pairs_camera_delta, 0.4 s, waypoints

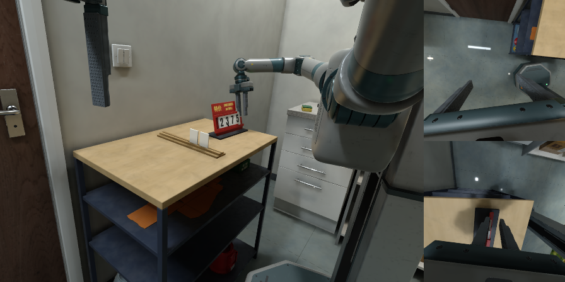R 170 -152 1293, 6 99 10, 75 2 -66, 29. L -186 -43 273, -7 94 33, 38 -28 88, 128. Base. Camera 369, 7 -94 -33

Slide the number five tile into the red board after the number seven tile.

R: position x=+1 y=+4 z=-19 rotation rx=-2.7 ry=+0.3 rz=+2.3 | L: position x=+0 y=+0 z=+0 rotation rx=+0.0 ry=+0.0 rz=+0.1 | base forward=+0 left=+0 turn_left=+0.0
